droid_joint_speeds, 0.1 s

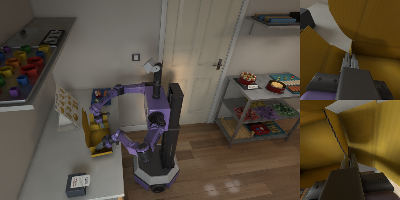R joints 86 9 94 70 -44 -122 97, 509 8 818, -19 -2 -98, 10 -99 0, 7. L joints 113 68 48 134 -141 -75 120, 533 258 834, 84 9 -53, 11 -99 0, 6. Torso joints 617. Base. Camera 286 1229 2019, -12 -79 -60, -99 12 4

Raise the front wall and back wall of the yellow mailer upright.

[-0.05, 0.35, 0.03, 0.20, 0.04, -0.14, 0.03, 1.00, -0.16, -0.54, 0.16, -0.23, 0.11, -0.05, 0.18, 1.00, 0.015, 0.000, 0.000, 0.00]
